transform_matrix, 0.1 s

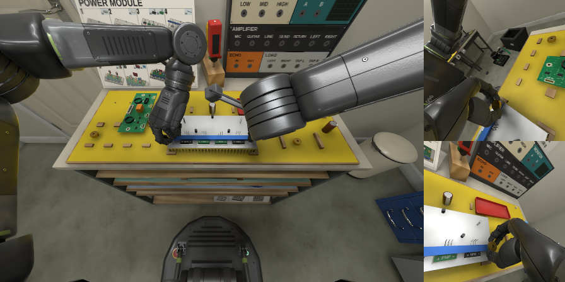R 416 -120 77, 0 0 -100, 86 -51 0, 17, tips 15 31 124, 24 62 126, 6 64 125, -10 43 56, -22 41 51. L 419 118 76, -1 -1 -100, 86 -51 -1, 17, tips 16 -31 124, 24 -62 125, 7 -64 126, -10 -43 56, -22 -42 51. Base. Head 0 45. Camera 181 0 410, 54 0 -84, 0 -100 0
right matrix: 0.514 0.858 0.002 0.416 0.858 -0.514 -0.003 -0.120 -0.002 0.003 -1.000 0.077; gripper: 0.017; thumb: 0.015 0.031 0.124; index: 0.024 0.062 0.126; middle: 0.006 0.064 0.125; ring: -0.010 0.043 0.056; little: -0.022 0.041 0.051
left matrix: 0.514 0.858 -0.010 0.419 0.858 -0.514 -0.006 0.118 -0.010 -0.005 -1.000 0.076; gripper: 0.017; thumb: 0.016 -0.031 0.124; index: 0.024 -0.062 0.125; middle: 0.007 -0.064 0.126; ring: -0.010 -0.043 0.056; little: -0.022 -0.042 0.051
base: 0.000 0.000 0.000
head: 0.000 0.785

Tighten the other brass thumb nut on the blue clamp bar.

right matrix: 0.507 0.862 0.001 0.416 0.862 -0.507 -0.003 -0.120 -0.003 0.002 -1.000 0.078; gripper: 0.016; thumb: 0.015 0.030 0.124; index: 0.024 0.063 0.126; middle: 0.006 0.065 0.125; little: -0.021 0.041 0.052
left matrix: 0.499 0.867 -0.002 0.419 0.867 -0.499 -0.006 0.118 -0.006 0.002 -1.000 0.076; gripper: 0.014; thumb: 0.017 -0.031 0.124; index: 0.024 -0.063 0.125; middle: 0.006 -0.064 0.126; little: -0.021 -0.041 0.051
